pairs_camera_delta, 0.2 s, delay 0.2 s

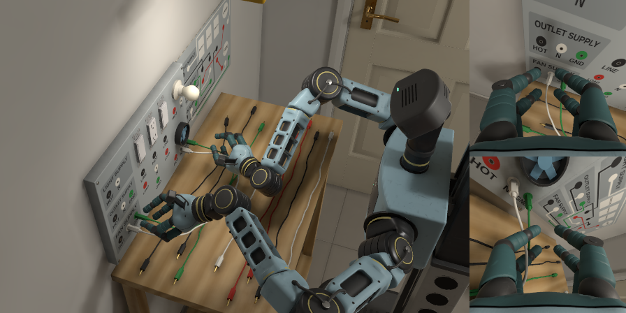R -39 -39 1515, -55 -48 68, 35 -88 -33, 19, tips 19 -18 131, 19 18 131, -19 17 131, -19 -18 131. L -197 150 1234, -86 22 46, 8 -83 56, 20, tips 19 18 131, 19 -18 131, -19 -17 131, -19 18 131. Base. Camera 1169, 0 -70 -71

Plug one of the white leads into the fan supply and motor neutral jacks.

R: position x=+41 y=-42 z=+36 rotation rx=-8.5 ry=+1.9 rz=+19.2 thumb thumb_x=+0 thumb_y=+0 thumb_z=+0 index index_x=+0 index_y=+0 index_z=+0 middle middle_x=+0 middle_y=+0 middle_z=+0 ring ring_x=+0 ring_y=+0 ring_z=+0 | L: position x=+29 y=+6 z=-6 rotation rx=-0.5 ry=-11.7 rz=-17.3 grip=+1 thumb thumb_x=+0 thumb_y=+0 thumb_z=+0 index index_x=+0 index_y=+0 index_z=+0 middle middle_x=+0 middle_y=-1 middle_z=+0 ring ring_x=+0 ring_y=+0 ring_z=+0 | base forward=+0 left=+0 turn_left=+0.0
